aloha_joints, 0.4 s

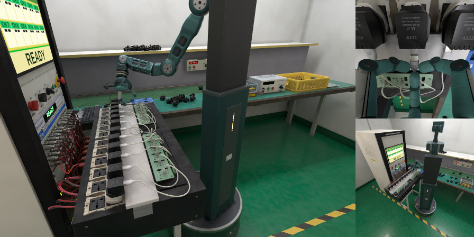R joints -43 23 80 41 -101 106, 336 335 163, -7 -5 -100, 62 -79 0, 13, tips 0 -18 137, 15 8 137, -8 5 133. Torso joints 791. Base. Camera -684 745 540, 72 -56 -41, -62 -79 -2
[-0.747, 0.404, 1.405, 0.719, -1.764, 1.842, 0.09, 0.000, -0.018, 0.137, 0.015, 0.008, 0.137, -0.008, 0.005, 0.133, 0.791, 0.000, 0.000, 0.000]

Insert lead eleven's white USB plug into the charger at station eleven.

[-0.735, 0.387, 1.339, 0.724, -1.722, 1.769, 0.00, 0.000, -0.011, 0.132, 0.005, 0.003, 0.130, -0.007, 0.004, 0.132, 0.791, 0.000, 0.000, 0.000]
